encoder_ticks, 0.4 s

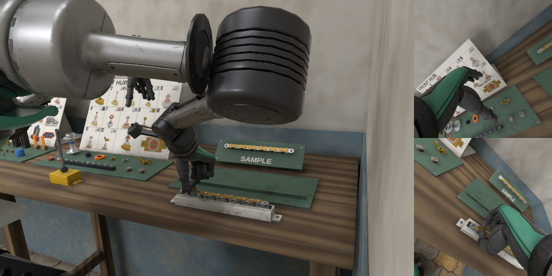R joints 64 80 -88 131 31 -53 68, 405 -244 37, -1 1 -100, 100 6 -1, 1, tips 17 35 107, 18 57 108, 7 45 63, -10 43 56, -22 41 51. L joints 58 3 -34 88 12 -100 34, 589 24 223, 0 0 -100, -100 0 0, 96, tips 15 12 123, 21 -106 124, 4 -106 125, -13 -107 122, -28 -104 102. Torso joints 284. Base. Camera -210 -598 370, 86 43 -28, 43 -90 -6
2772,2959,1045,3540,2398,1448,2825,1,17,35,107,18,57,108,7,45,63,-10,43,56,-22,41,51,2711,2082,1661,3052,2181,908,2440,96,15,12,123,21,-106,124,4,-106,125,-13,-107,122,-28,-104,102,284,0,0,2048

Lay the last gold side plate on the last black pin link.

2761,2946,1044,3535,2374,1429,2863,0,18,42,103,20,50,104,7,45,63,-10,43,56,-21,41,51,2711,2082,1661,3051,2181,908,2440,96,15,12,123,21,-106,124,4,-106,125,-13,-107,122,-28,-104,102,284,0,0,2048
